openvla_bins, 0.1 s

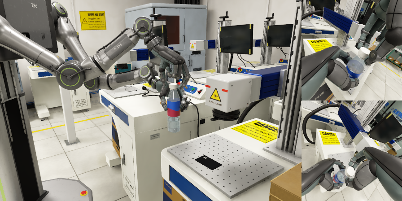R 91 -64 901, 3 96 29, 94 7 -33, 43, tips 17 25 148, 29 86 149, 7 86 149, -12 48 79, -26 47 71. L 98 28 929, -2 78 -63, -100 3 6, 45, tips 19 -22 148, 29 -83 149, 8 -86 148, -12 -51 67, -26 -50 61. Camera 1236, -3 -96 -29

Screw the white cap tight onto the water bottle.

128 128 128 128 128 128 95 128 128 128 128 128 128 128 128 128 128 128 128 128 128 128 128 128 128 128 128 128 68 128 128 128 128 128 128 128 128 128 128 128 128 128 128 128
